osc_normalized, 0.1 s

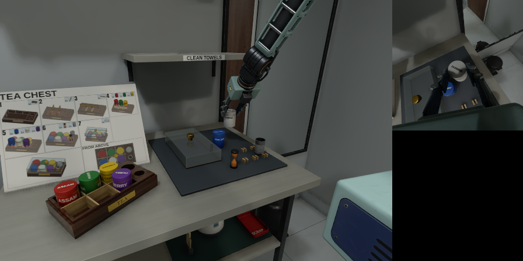R 734 -3 149, 67 -3 -75, -4 -100 0, 48. Camera -45 353 393, 90 -24 -36, -26 -97 0

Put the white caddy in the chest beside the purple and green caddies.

[-0.094, 0.080, 0.033, 0.002, -0.003, -0.005, 0.44]
